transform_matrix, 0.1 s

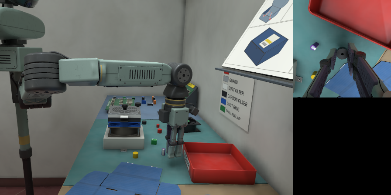R 726 -202 51, -1 0 -100, 33 -94 -1, 23. Base. Camera 592 -880 366, 7 98 -21, 100 -6 3
matrix: 0.943 0.333 -0.008 0.726 0.333 -0.943 0.003 -0.202 -0.006 -0.006 -1.000 0.051; gripper: 0.023
base: 0.000 0.000 0.000

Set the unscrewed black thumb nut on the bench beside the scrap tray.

matrix: 0.946 0.325 -0.001 0.727 0.325 -0.946 -0.002 -0.203 -0.001 0.002 -1.000 0.028; gripper: 0.016
